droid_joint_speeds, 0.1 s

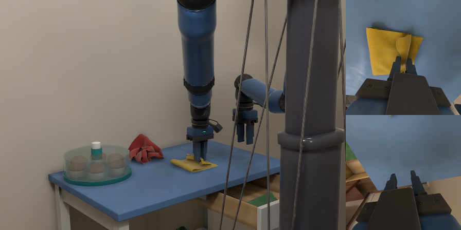R joints 11 5 95 -1 -101 -102, 459 -295 897, -1 -1 -100, 100 0 -1, 40. L joints -38 37 38 -1 -73 38, 517 -116 847, 4 0 -100, 0 -100 0, 18. Torso joints 794. Base. Camera -984 1012 1401, 81 -55 -20, -56 -83 -3

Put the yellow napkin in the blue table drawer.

[0.00, 0.00, 0.00, 0.00, 0.00, 0.00, 0.58, -0.07, 0.05, -0.09, 0.03, 0.16, 0.08, 0.81, 0.000, 0.000, 0.000, 0.00]
